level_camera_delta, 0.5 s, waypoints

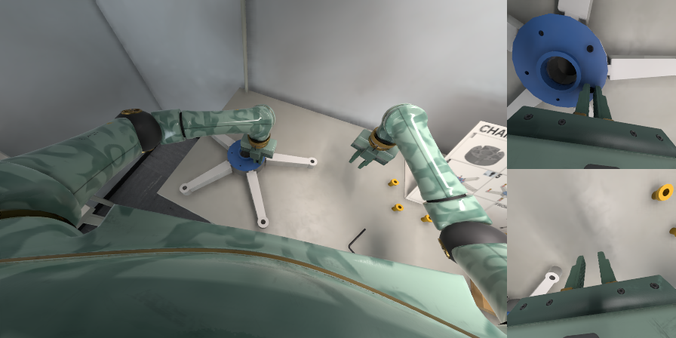R 371 526 301, 0 100 0, 74 0 -67, 24. L 17 555 326, 0 100 -1, 94 0 -33, 9. Base. Camera 617, 0 89 46, 100 0 0

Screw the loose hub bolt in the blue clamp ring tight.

R500500500 L499500500500539500492 B500500500
